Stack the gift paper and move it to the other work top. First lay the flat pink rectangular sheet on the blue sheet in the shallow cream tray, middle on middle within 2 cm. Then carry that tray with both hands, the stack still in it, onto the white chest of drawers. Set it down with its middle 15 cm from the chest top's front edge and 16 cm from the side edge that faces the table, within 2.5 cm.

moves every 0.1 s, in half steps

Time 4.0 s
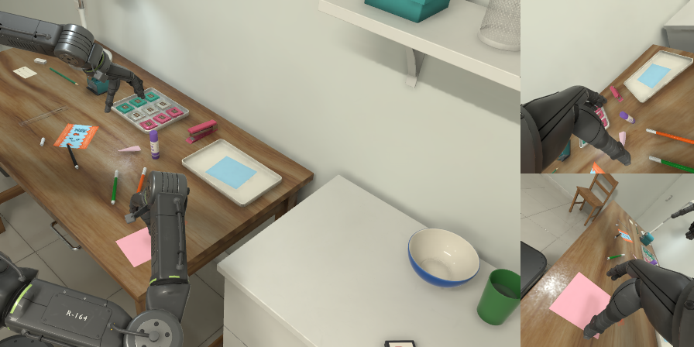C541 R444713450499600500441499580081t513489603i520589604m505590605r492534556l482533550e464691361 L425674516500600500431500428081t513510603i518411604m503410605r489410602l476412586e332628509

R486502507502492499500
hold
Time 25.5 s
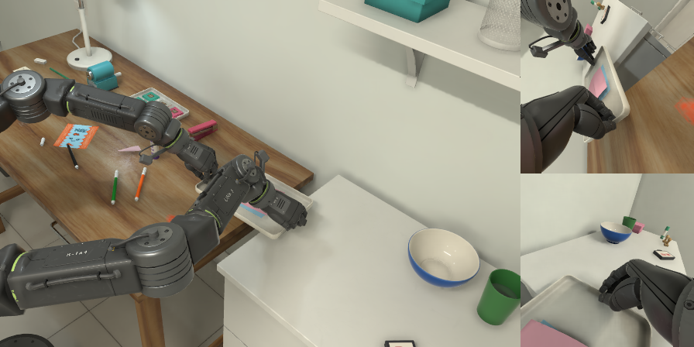C541 R531708452527588539586497448000t513536603i519546604m505544605r492536547l482535543e466661379 L476708483516594530409503541000t513466604i518457605m503453605r490460602l477459592e376662495

R531498411500494500500 L528500400500494500500t507470482i498520489e540536442
R528500416e497520434 L526500407500494498500t507470483m501508496e539528439
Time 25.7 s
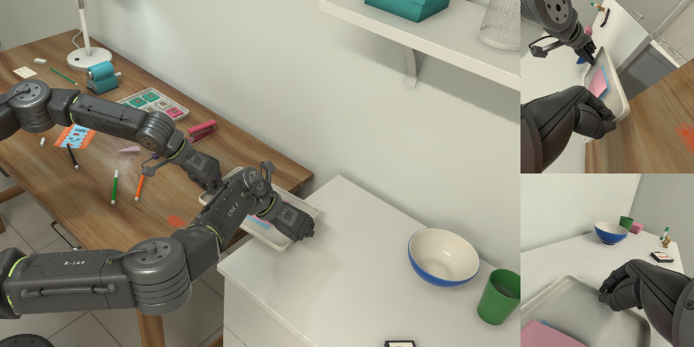C541 R534709444526588540587497450000t513536603i519546604m505544605r492536547l482535543e466661371 L479708473516594530408503539000t512466604i518458605m503453605r490460602l477459592e379666490

R526504424500496500500 L522504415
R521510435 L517510426500496498500
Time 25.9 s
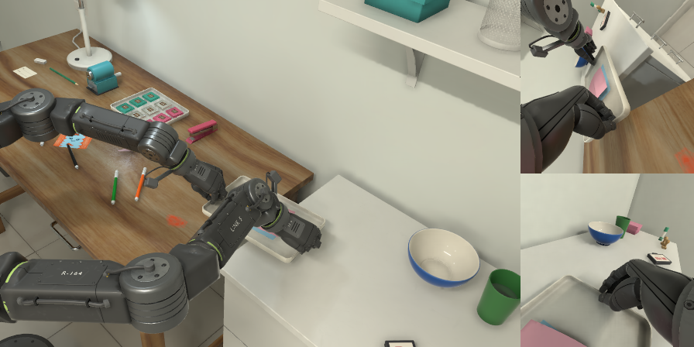C541 R537709436525588540587497451000t513536603i519546604m505544605r492536547l482535543e465664365 L482708465516594531407503537000t512466604i518458605m504454604r490460602l477459592e383667485

R517516446 L514516442500498500500
R510520457 L511522455
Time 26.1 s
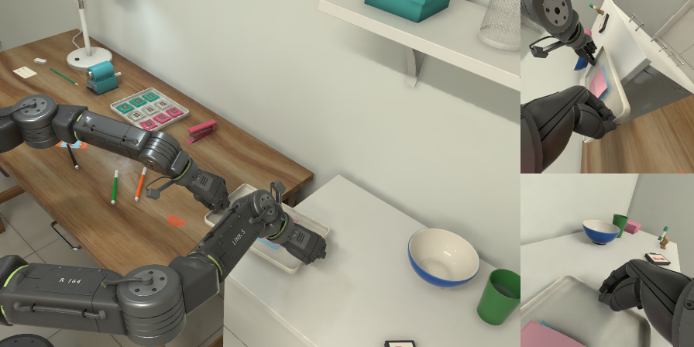C541 R539711431525588540588498452000t513536603i519546604m505544605r492536547l482535543e465665361 L483710459515594531407503536000t513466604i518458605m504454604r490460602l477459592e385668481

R507522471500500500500 L507524469
R502518482 L504518482
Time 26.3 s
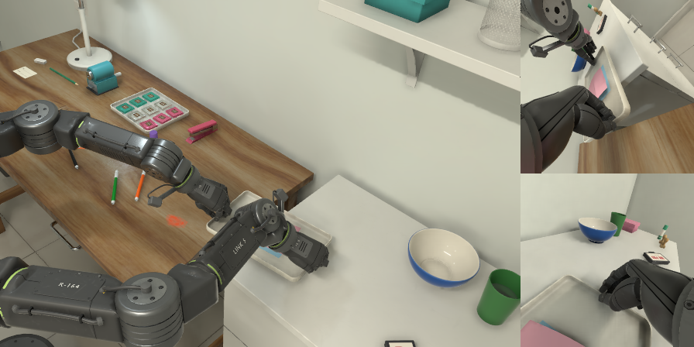C541 R540713428525588540588497452000t513536603i519546604m505544605r492536547l482535543e464666359 L485712456515594531407503537000t513466604i518458605m504454604r490460602l477459592e386670478

L500510490
hold
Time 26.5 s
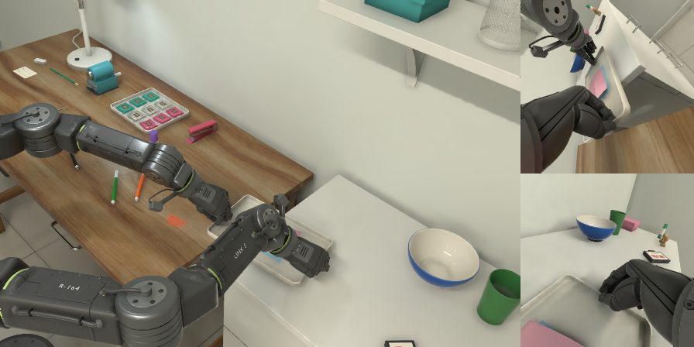C541 R540714427525588540588497452000t513536603i519547604m505544605r492536547l482535543e464667359 L485714455515594531407503537000t513466604i518458605m504454604r490460602l477459592e386670477

hold
Rt502528484i499488495
hold
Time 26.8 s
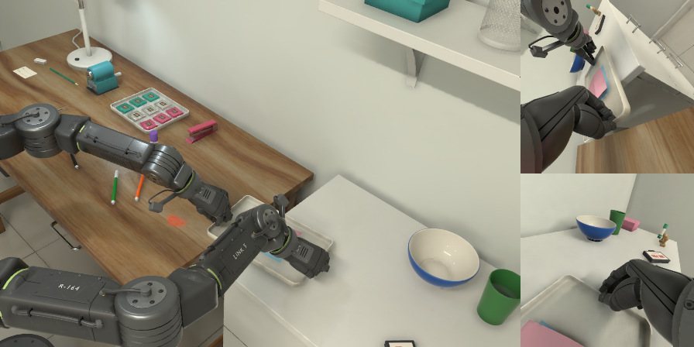C541 R540714427525588540588497452000t513536603i519547604m505545605r492536547l482535543e464667359 L485714455515594531407503537000t513466604i518458605m504454604r490460602l477459592e387670477

R498500501 L496500499
R497502503500500500500 L496504499500500498500
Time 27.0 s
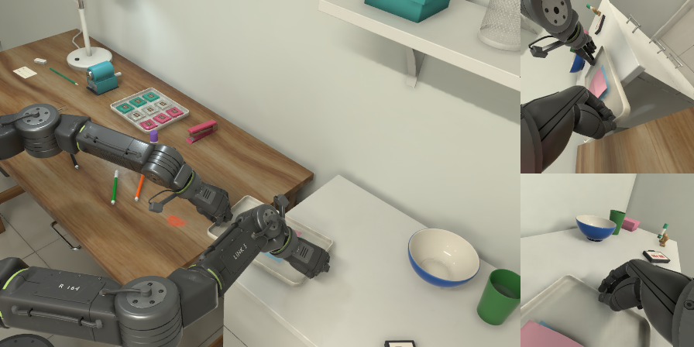C541 R540714427525588540588497452000t513536603i521547604m505544605r492536547l482535543e464667359 L485714455515594531407503537000t513466604i518458605m504454604r490460602l477459592e387670477

R497506503i497489495 L494506499e500514502
R497508503 L496508499e498518500
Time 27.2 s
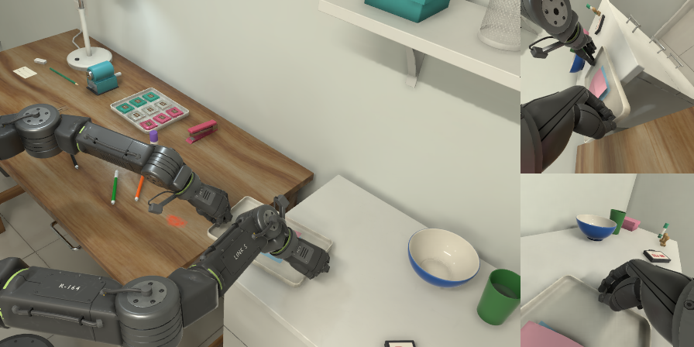C541 R540715427525588540588497452000t513536603i521546604m505544605r492536547l482535543e464667359 L485715455516594531407504537000t513466604i518458605m504454604r490460602l477459592e386671477

R498508501e502498509 L496508499e501520496
R498508501e502498509 L498508501
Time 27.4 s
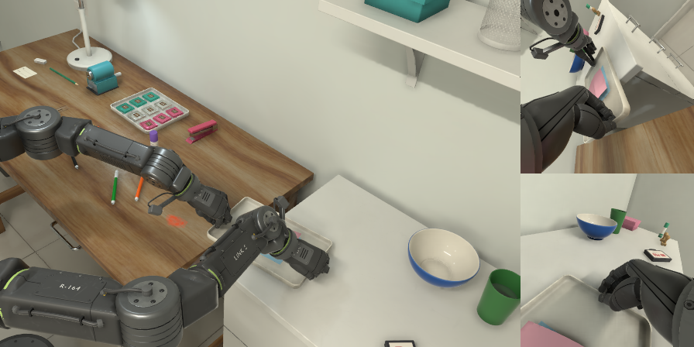C541 R540716427525588540588497452000t513536603i520546604m505544605r492536547l482535543e464668359 L485715455516594531407504537000t513466604i518458605m504454604r490460602l477459592e386673477

R498498500e501504502 L496498499
Re501506502
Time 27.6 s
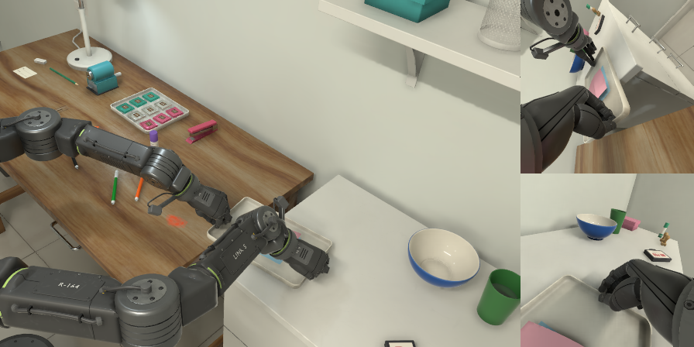C541 R540716427525588540588497452000t513536603i520546604m505544605r492536547l482535543e465667359 L485715455516594531407504537000t513466604i518458605m504454604r490460602l477459592e386673477

L498498501
hold
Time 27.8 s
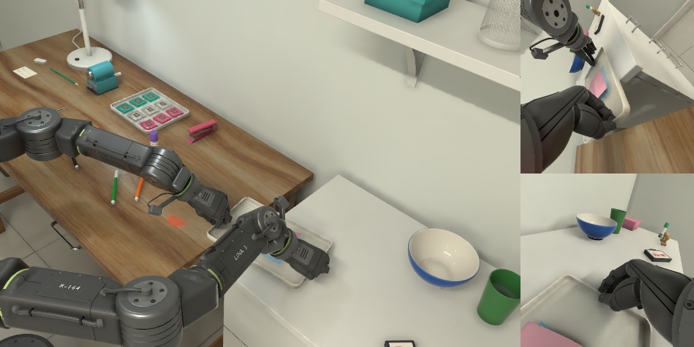C541 R540716427525588540588497452000t513536604i520546604m505544605r492536547l482535543e464668359 L485715455516594531407504537000t513466604i518458605m504454604r490460602l477459592e386673477

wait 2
R496496501
Rt501522489i498492497m499486492 L496496499t505477489i498515493m500505498
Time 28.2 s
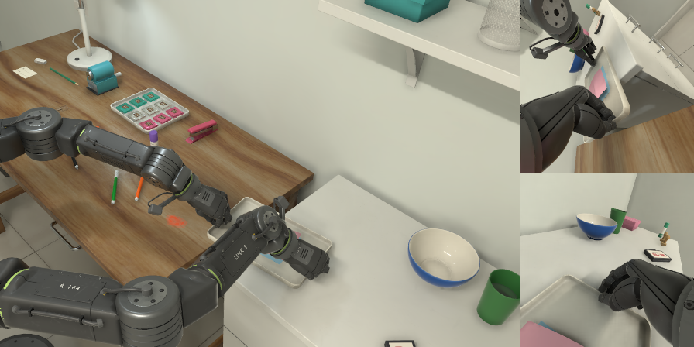C541 R540716427525588540588497452000t513536604i520546604m505544605r492536547l482535543e464668359 L485715455516594531407504537000t513466604i518458605m504454604r490460602l477459592e386673477

R498494501t500508497i499497499m500495498 L496494499t502491497i499505498m500502499
Rt500499500i500501500m500501500 Lt500501500i500499500m500499500r500499500l500499500
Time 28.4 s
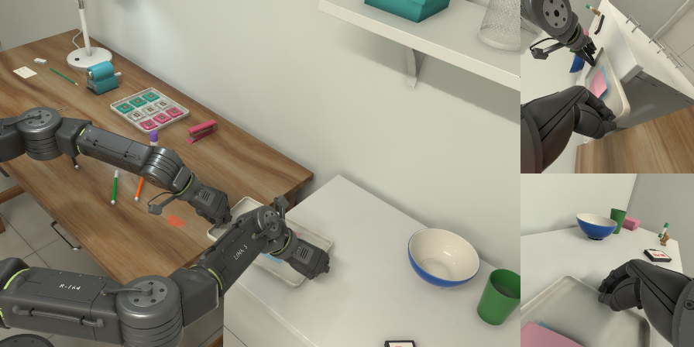C541 R540716427525588540588497452000t513535604i520547604m505545605r492536547l482535543e464668359 L485715455516594531407504537000t513467604i518457606m504453605r490460602l477459592e386673477

Rt500499500i500501500 Lt500501500i500499500m500499500r500498500l500498500
Rt500499500i500502500m500502500 Lt500501500i500498500m500498500r500497500l500497500
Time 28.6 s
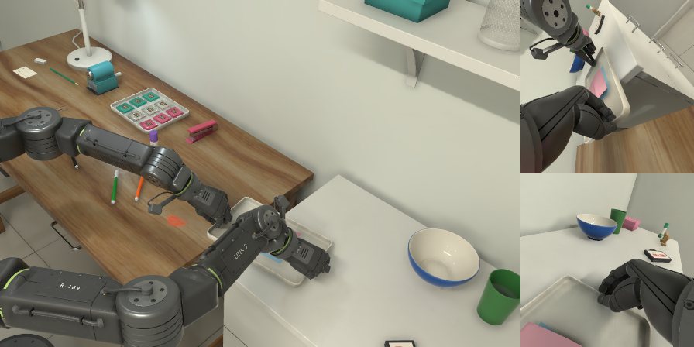C541 R540715427525588540588497452001t513533604i520548604m505546606r492536547l482535543e464667359 L485715455516594531407504537002t512469604i518456606m504452605r490459602l477457592e386673477

Rt500498500i500502500m500502500 Lt500501500i500498500m500497500r500497500l500497500
Rt500494500i500505500m500506500r500499501l500499501 Lt500505500i500493500m500494500r500493500l500494500
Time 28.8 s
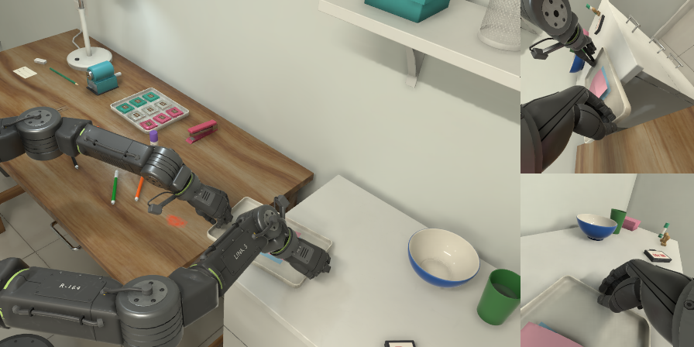C541 R540715427525588540588497452003t513532604i520549604m505547606r492536547l482535543e464667359 L485715455516594531407504537004t512469604i518454606m504450605r490457602l477455592e386673477

Ri500505500r500499504 Li500493500r500491500l500491500
Rt499495500i500504501r500499503l500498504 Lm500498501r500491500l500493500
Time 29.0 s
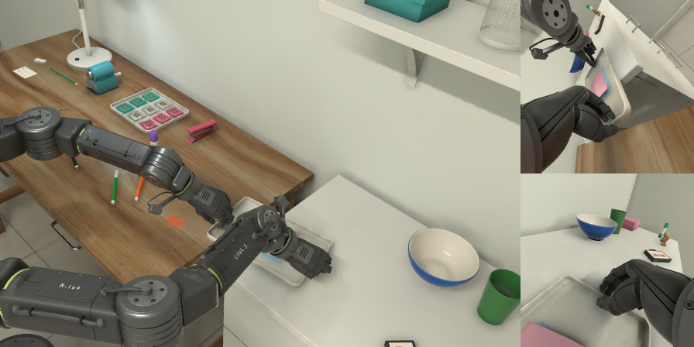C541 R540715427525588540588498452011t513528604i520553604m505551605r492535549l482534543e464667359 L485715455516594531407504537012t512473604i518449606m504447605r490451602l477450592e386673477

Ri500500501r500499505 Ll500495500
Rr500499504l501499505 L498496501t500503500i500497499m500499500r500496500l500495500
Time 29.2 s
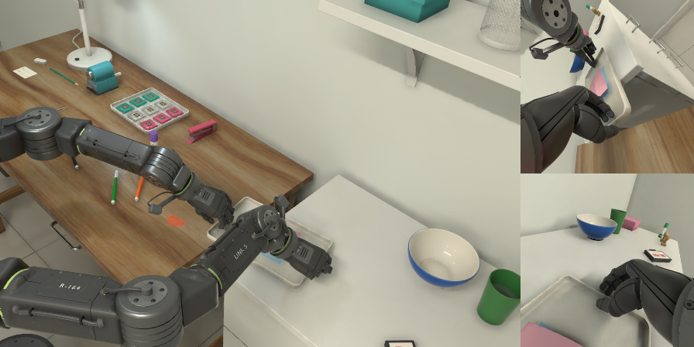C541 R540715427525588540588498452013t513527604i520553605m505552606r492534552l482533546e464667359 L485715455516594531407504537013t512473604i518448606m504447605r490447602l477447592e386673477

Ri500499500r500499504 L498486501t500506500i500494500m500495500r500494500l500493500
Rl501500503 L496474499
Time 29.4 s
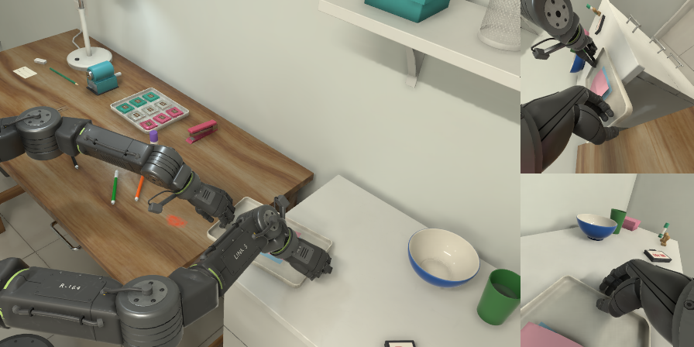C541 R540715427525588540588498452013t512527604i520552605m505552606r492534554l482533549e464667359 L485714455516594531407504537020t512477604i518445605m504444605r490444602l477443592e386673477

R501496496r500500502 L494454499l500496500e497474497
R509496490l500500501 L491438502e496464499
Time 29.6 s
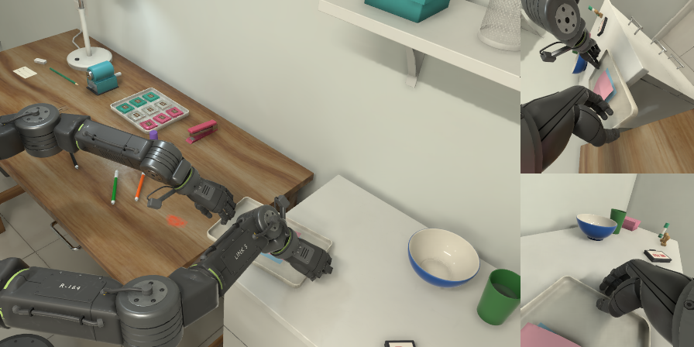C541 R541715427525588540588498452013t512527604i520553605m505552606r492534555l482533550e464667359 L485709455516594531407504537024t512479604i518442606m504442605r489442602l477441592e386671477

R518496484 L476426515
R525498479 L457422525
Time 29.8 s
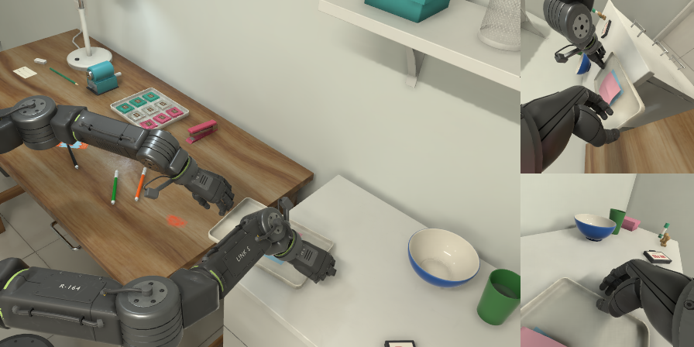C541 R543715425524588540588498452013t512526604i520553605m505552606r492534556l482533550e464667359 L483702456516594531407504537024t512479604i518442606m504442605r489442602l477441592e385667479

R533498475 L443432534
R540498470 L436444536
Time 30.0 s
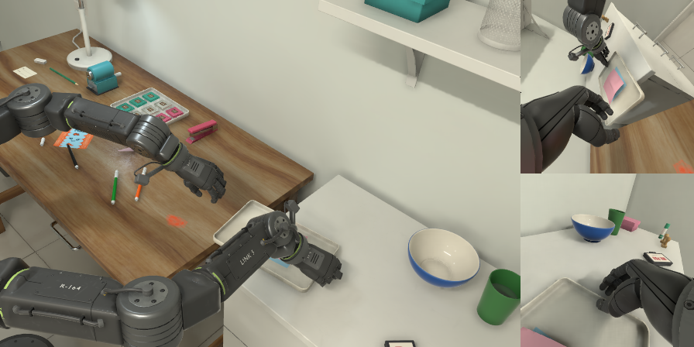C541 R546715423524588540588498452013t512526604i520553605m505552606r492534556l482533550e465668359 L477696459516594531407504537024t512479604i518442606m504442605r489442602l477440592e382663485

R548498464 L438458535
R552498461 L448466531
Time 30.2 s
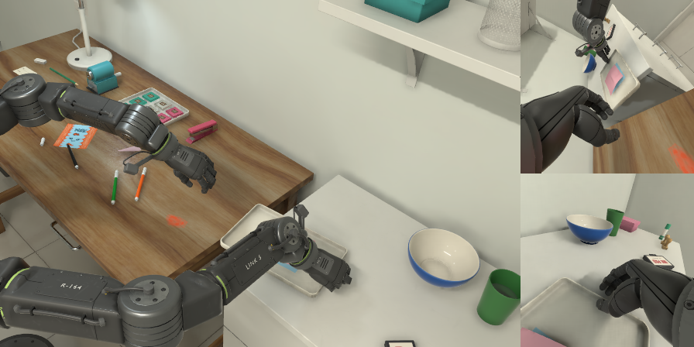C541 R551715420524588540588498452013t512526604i520553605m505552606r492534556l482533550e465668360 L472693463517594531407504537024t512479604i518442606m504442605r489442602l477440592e378660491

R553496459499500498500 L467480519
R550496462
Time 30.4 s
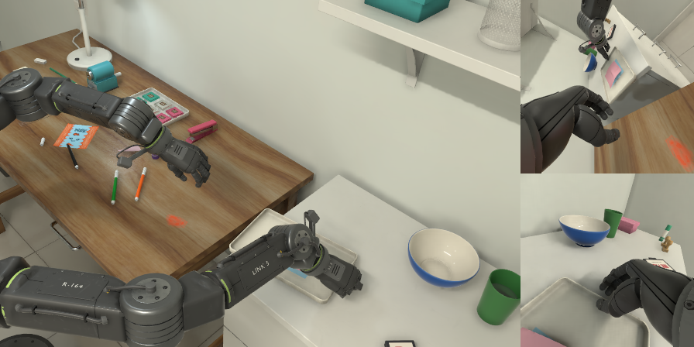C541 R556715416524588540588498452013t512526604i520553605m505552606r492534556l482533550e465669361 L470691464516594531407504537024t512479604i518442606m504442605r489442602l477440592e375659494

R545496465
R540498470 L496498499
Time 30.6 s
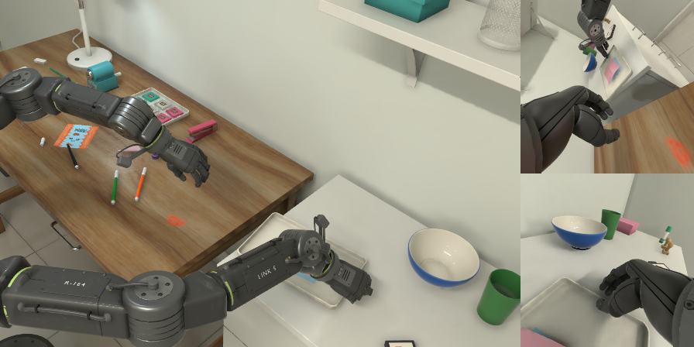C541 R560715413524588540588497452013t512526604i520553605m505552606r492534556l482533550e466670363 L469691464516594531407504537024t512479604i518442606m504442605r489442602l477440592e375659495

R533498473
R528498478
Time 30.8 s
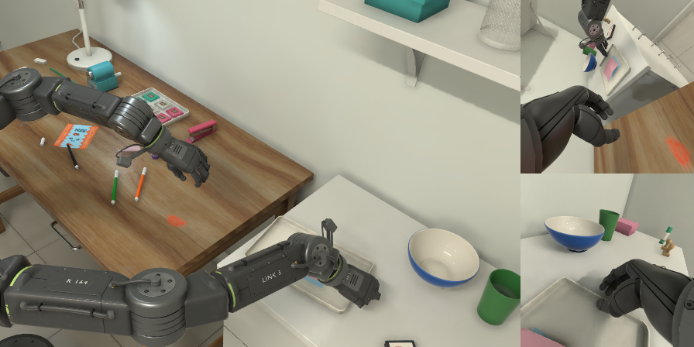C541 R564715411524588540588497452013t512526604i520553605m505552606r492534556l482533550e466671366 L469691464516594531407504537024t512479604i518442606m504442605r489442602l477440592e375659495

R521496480
R516496485
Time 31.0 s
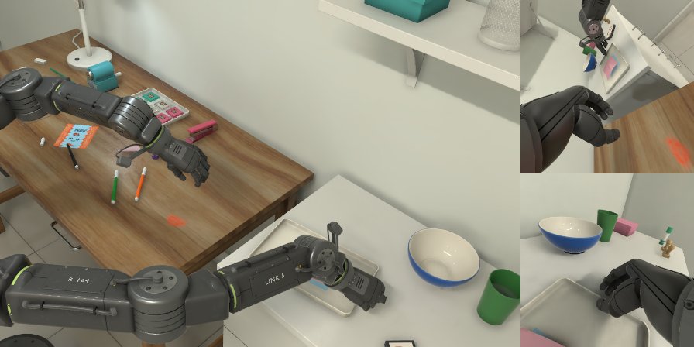C541 R566715409524588540588497452013t512526604i520553605m505552606r492534556l482533550e466671368 L469691464516594531407504537024t512479604i518442606m504442605r489442602l477440592e375659495

R508496492
hold
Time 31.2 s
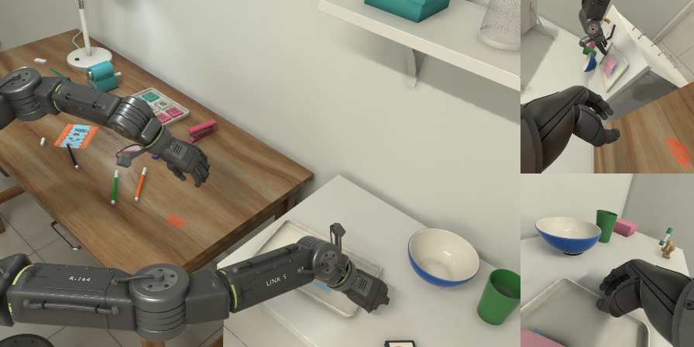C541 R567715408525588540588497452013t512526604i520553605m505552606r492534556l482533550e467672369 L469691464516594531407504537024t512479604i518442606m504442605r489442602l477440592e375659495

hold
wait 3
R496498501 L498498501
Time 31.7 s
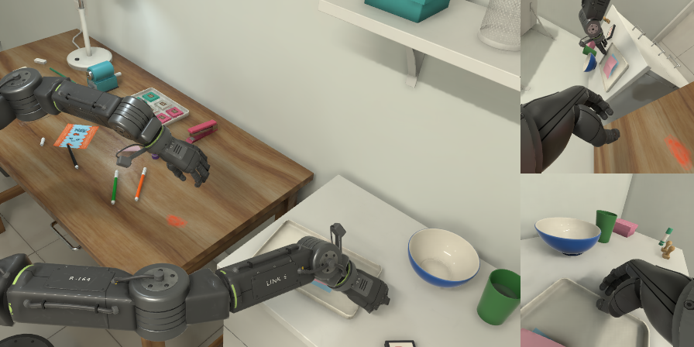C541 R567715408525588540588497452013t512526604i520553605m505552606r492534556l482533550e467672369 L469691464516594531407504537024t512479604i518442606m504442605r489442602l477440592e375659495

L497498503
Le500496498
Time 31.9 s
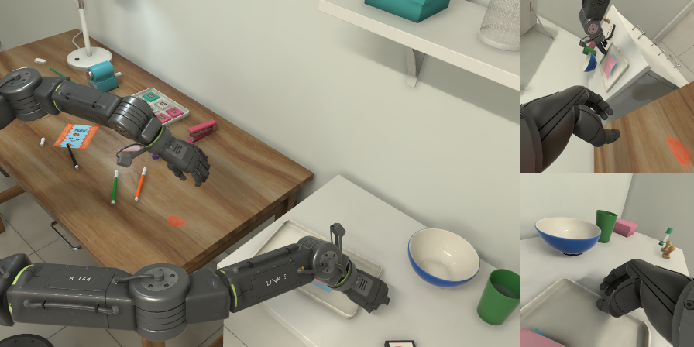C541 R567715408525588540588497452013t512526604i520553605m505552606r492534556l482533550e467672369 L469691464516594531407504537024t512479604i518442606m504442605r489442602l477440592e375659495

R496496501
hold
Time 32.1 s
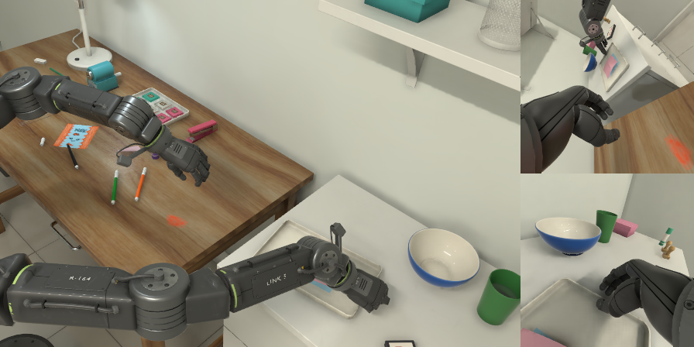C541 R567715409525588540588497452013t512526604i520553605m505552606r492534556l482533550e467672369 L469691465516594531407504537024t512479604i518442606m504442605r489442602l477440592e375658495

hold
R493488503t500497500i500503500m500503499
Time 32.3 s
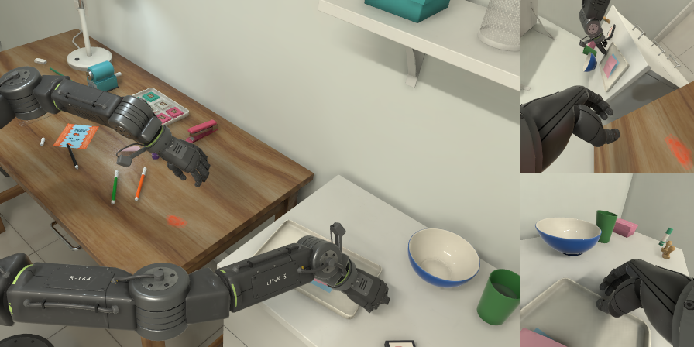C541 R567715409525588540588497452014t512526604i520553605m505552606r492534556l482533550e467672369 L469691465516594531407504537024t512479604i518442606m504442605r489442602l477440592e375658495

R491476504t500495500i500505500m500505499
R489458502m500505500
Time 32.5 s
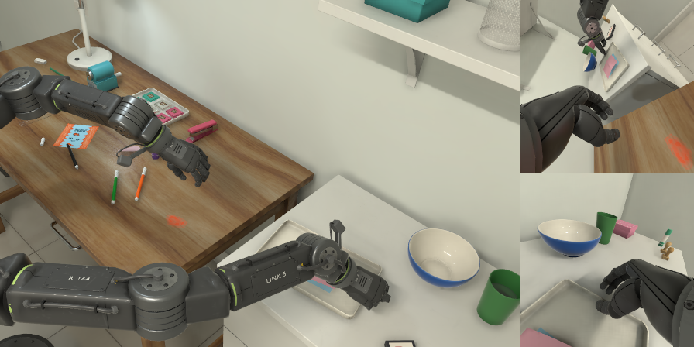C541 R567713409525588540588497452020t512523604i520556605m505556605r492534556l482533550e467671369 L469691465516594531407504537024t512479604i518442606m504442605r489442602l477440592e375658495

R490444500
R487430493e496472491
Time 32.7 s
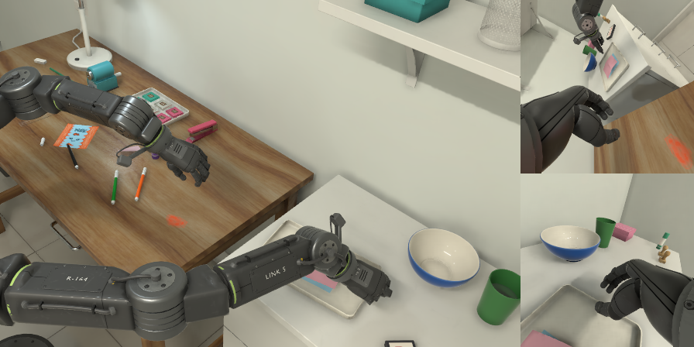C541 R566708409525588540588497452023t512522604i520557605m505557605r492534556l482533550e466669368 L469691465516594531407504537024t512479604i518442606m504442605r489442602l477440592e375658495

R483420484e494464482
R475422474
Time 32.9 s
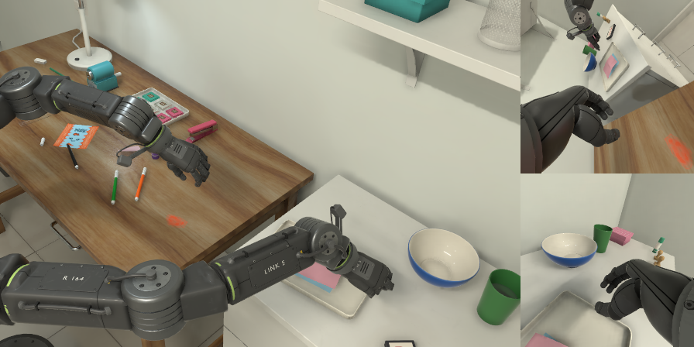C541 R565700407525588540588497452023t512522604i520558605m505558605r492534556l482533550e466666366 L469691465516594531407504537024t512479604i518442606m504442605r489442602l477440592e375658495

R467432464
R467444464
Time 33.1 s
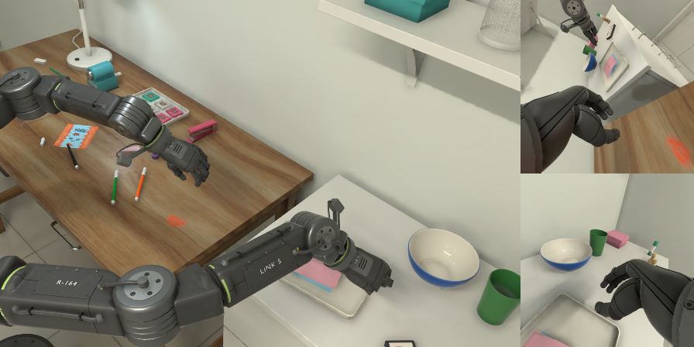C541 R562695404525588540588496452023t512522604i520558605m505558605r492534556l482533550e464664361 L469691465516594531407504537024t512479604i518442606m504442605r489442602l477440592e375658495

R471456466
R480472479
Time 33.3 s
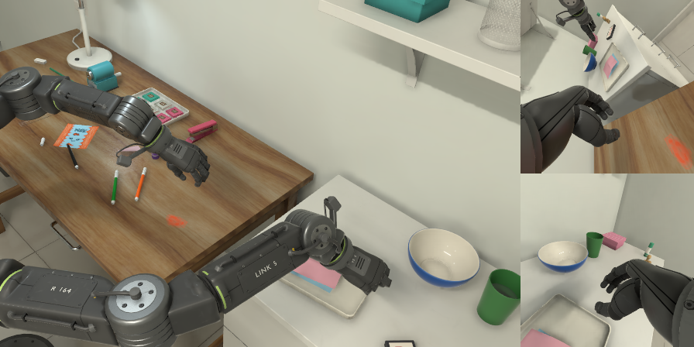C541 R560691401525588540588496452023t512522604i520558605m505558605r492534556l482533550e463663356 L469691465516594531407504537024t512479604i518442606m504442605r489442602l477440592e375658495

hold
hold
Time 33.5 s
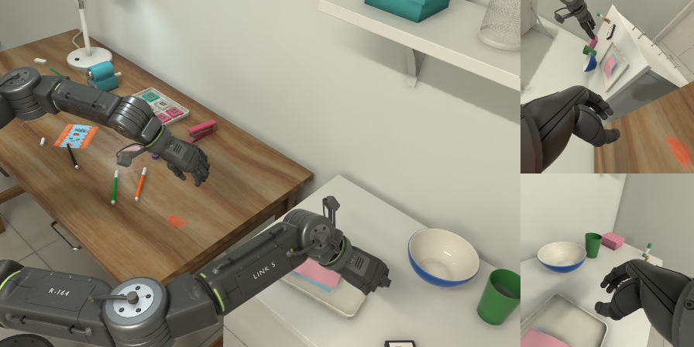C541 R559690400525588540588497452023t512522604i520558605m505558605r492534556l482533550e463663355 L469691465516594531407504537024t512479604i518442606m504442605r489442602l477440592e375658495

hold
hold
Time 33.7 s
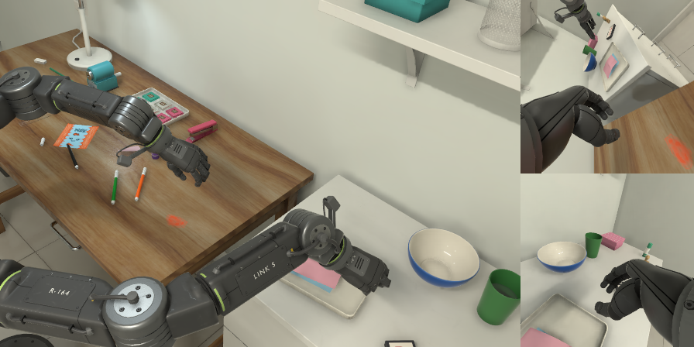C541 R559690400525588540588497452023t512522604i520558605m505558605r492534556l482533550e463663355 L469691465516594531407504537024t512479604i518442606m504442605r489442602l477440592e375658495

hold
hold
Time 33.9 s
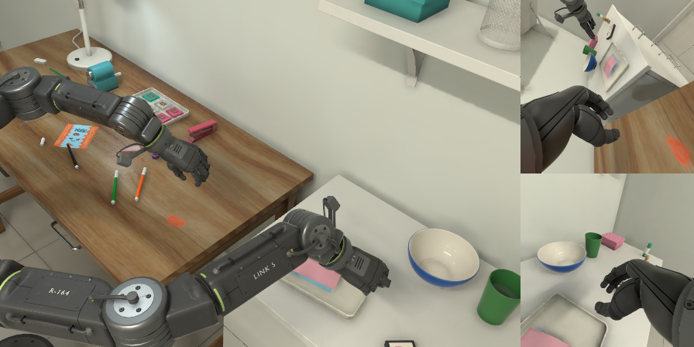C541 R559690400525588540588497452023t512522604i520558605m505558605r492534556l482533550e463663355 L469691465516594531407504537024t512479604i518442606m504442605r489442602l477440592e375658495

hold
hold
